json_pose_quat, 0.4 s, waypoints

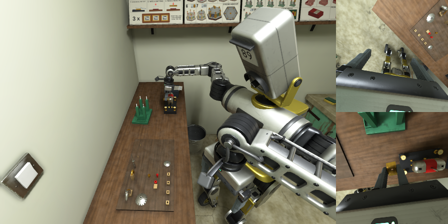R 155 -627 178, 16 -8 -98, -46 -89 0, 26. L 379 140 379, 0 0 -100, 0 -100 0, 110. Base. Camera 596 275 809, -36 -71 -61, -88 47 -3
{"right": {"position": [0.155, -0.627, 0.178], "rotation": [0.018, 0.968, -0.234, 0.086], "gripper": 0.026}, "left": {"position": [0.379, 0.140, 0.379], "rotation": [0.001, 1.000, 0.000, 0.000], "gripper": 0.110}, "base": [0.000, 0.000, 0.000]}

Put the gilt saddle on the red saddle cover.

{"right": {"position": [0.081, -0.710, 0.186], "rotation": [0.024, 0.961, -0.261, 0.085], "gripper": 0.019}, "left": {"position": [0.379, 0.140, 0.378]}}
